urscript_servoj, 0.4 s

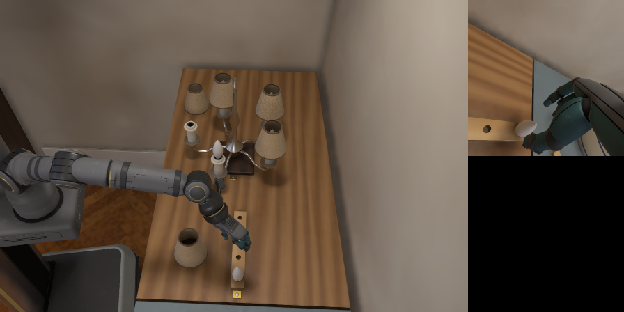R joints 37 55 34 51 128 -50 -138, 646 -257 170, 0 1 -100, 74 -67 -1, 34, tips 12 7 104, 13 71 105, 6 36 62. Torso joints 494. Base. Camera 563 -802 1165, 9 65 -76, 99 -13 1
servoj([0.6422, 0.9673, 0.5962, 0.8861, 2.2358, -0.8798, -2.4049])
rq_move(147)
set_thumb([0.012, 0.007, 0.104])
set_index([0.013, 0.071, 0.105])
set_middle([0.006, 0.036, 0.062])
set_torso([0.494])
set_base([0.000, 0.000, 0.0000])

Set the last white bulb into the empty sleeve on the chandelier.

servoj([0.6828, 1.1168, 0.6206, 0.7564, 2.2353, -0.8197, -2.5445])
rq_move(146)
set_middle([0.006, 0.037, 0.062])
set_base([0.000, 0.000, 0.0002])
